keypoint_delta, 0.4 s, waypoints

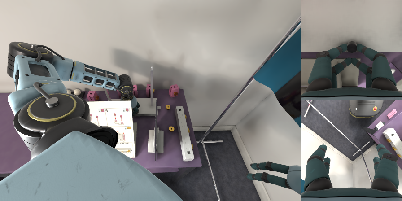R 350 430 25, 0 100 0, -72 0 69, 112, tips 19 -66 131, 19 66 131, -19 66 131, -19 -66 131. L -114 628 405, 0 100 -1, 100 0 2, 18, tips 19 18 131, 19 -17 131, -19 -7 127, -19 5 127. Base. Head 44 52. Camera 1415, 0 79 61, 100 0 0

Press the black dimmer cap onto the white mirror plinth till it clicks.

R500500499500500500500500500 L500497499511499502489499501t500507500i500493500m500492501r500509501 E499500
